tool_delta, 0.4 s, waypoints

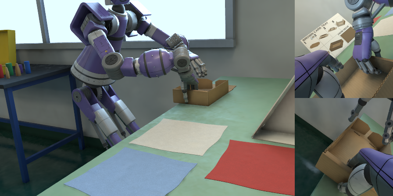R 149 410 1399, -8 99 -10, 50 13 86, 6, tips 16 41 123, 21 63 124, 4 61 124, -13 62 121. L 194 328 1518, 15 96 -22, -52 27 81, 96, tips 15 12 123, 21 -105 124, 4 -106 125, -13 -107 121. Base. Camera 1228, -2 27 96, 100 8 0

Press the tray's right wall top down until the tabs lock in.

R499501511502499500494t501512495i500509502m500495499r500499500 L502473554493500502500t500501500i500499500m500500500r500499499 B500500500
